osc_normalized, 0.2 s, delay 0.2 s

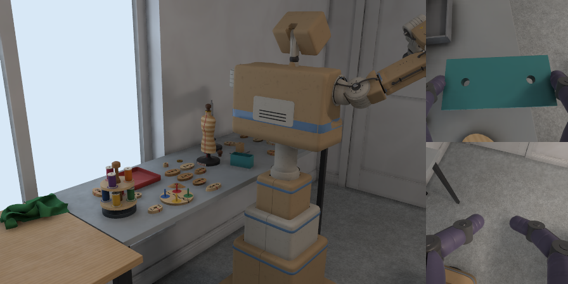R 490 -325 481, 68 19 -71, 26 -97 0, 27, tips 0 -22 146, 0 22 146. L 572 240 94, 70 -5 -71, -7 -100 0, 109, tips 0 64 146, 0 -61 146. Base. Camera -1420 -847 721, 71 64 -30, 67 -75 0

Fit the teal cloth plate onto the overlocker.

[0.000, 0.000, 0.000, 0.000, 0.000, 0.000, 0.57, 0.000, 0.000, 0.000, 0.000, 0.000, 0.000, -0.004, 0.123, 0.118, 0.001, 0.001, 0.021, -0.50, 0.000, 0.000, 0.000, 0.000, 0.000, 0.000, 0.000, 0.000, 0.000]
